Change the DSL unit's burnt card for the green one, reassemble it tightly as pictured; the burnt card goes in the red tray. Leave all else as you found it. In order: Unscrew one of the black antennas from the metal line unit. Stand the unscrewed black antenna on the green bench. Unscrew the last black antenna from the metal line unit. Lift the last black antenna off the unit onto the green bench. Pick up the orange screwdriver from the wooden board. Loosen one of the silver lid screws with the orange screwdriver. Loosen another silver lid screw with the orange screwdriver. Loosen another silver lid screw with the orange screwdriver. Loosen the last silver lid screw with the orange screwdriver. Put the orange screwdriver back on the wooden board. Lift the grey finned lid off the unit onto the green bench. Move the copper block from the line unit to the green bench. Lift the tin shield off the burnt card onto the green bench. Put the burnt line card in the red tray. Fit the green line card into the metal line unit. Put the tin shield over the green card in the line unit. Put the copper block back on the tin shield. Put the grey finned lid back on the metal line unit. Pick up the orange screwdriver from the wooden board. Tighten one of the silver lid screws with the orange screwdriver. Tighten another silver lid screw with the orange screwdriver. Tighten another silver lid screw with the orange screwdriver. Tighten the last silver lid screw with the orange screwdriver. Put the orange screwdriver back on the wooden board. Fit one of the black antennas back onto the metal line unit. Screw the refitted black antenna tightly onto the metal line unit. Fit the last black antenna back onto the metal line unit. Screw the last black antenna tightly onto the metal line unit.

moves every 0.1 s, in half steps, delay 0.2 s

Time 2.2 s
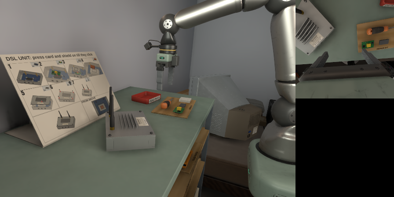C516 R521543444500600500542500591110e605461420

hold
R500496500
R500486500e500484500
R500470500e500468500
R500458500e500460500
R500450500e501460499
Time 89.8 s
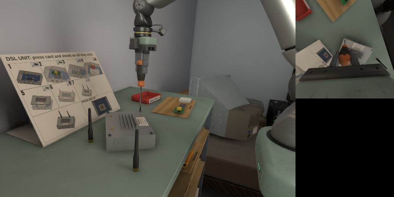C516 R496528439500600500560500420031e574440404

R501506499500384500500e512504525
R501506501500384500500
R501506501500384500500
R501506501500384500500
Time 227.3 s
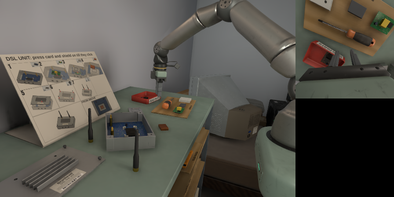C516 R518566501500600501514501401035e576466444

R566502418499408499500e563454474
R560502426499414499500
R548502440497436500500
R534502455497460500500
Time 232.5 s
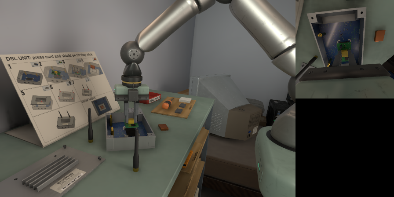C516 R490568410500600500598500521019e562455420

R499536501
R500518500
R504508499
hold
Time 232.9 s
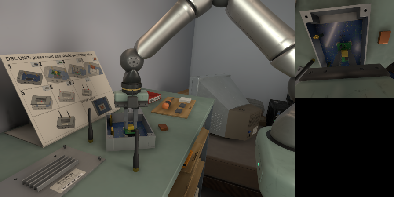C516 R489574411500600500598500521019e559458421

R501506499
hold
hold
hold
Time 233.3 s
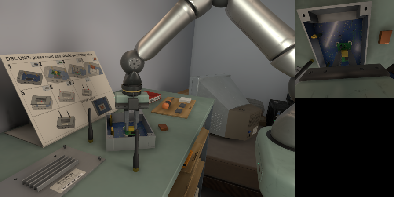C516 R490575410500600500598500521019e558458421

R499504501
R499508501
R499512501
R499514501
hold
R500512503
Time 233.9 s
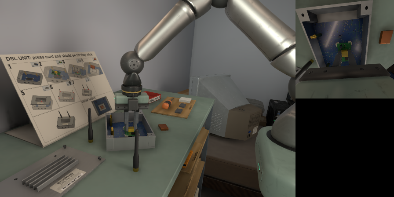C516 R490575410500600500598500521019e558459421

R500506503
R500500503
R500498503
R500496503
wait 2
R500498503500500500515
R500496503
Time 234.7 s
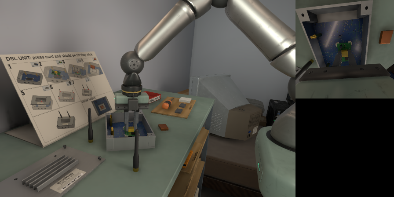C516 R490575410500600500598500521019e558458421

R500472503e514490503
R500448503500500500540e527480500
R502438526e532478503
R502442555
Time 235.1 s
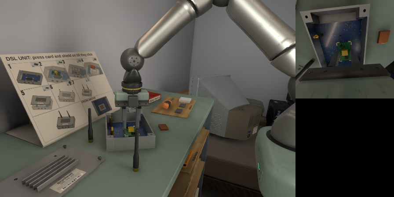C516 R490571411500600500598500521049e560458421

R502468588
R503494609
R504506622e515528552
R505506621e515532552
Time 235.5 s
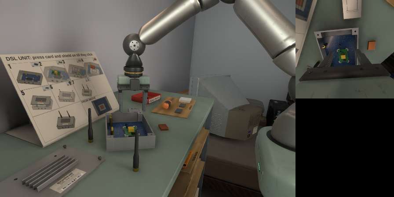C516 R490562422500600500598500521074e566454424

R504506613e511534544
R503510601e506534538
R504522572e500530530
R504532543e495526521
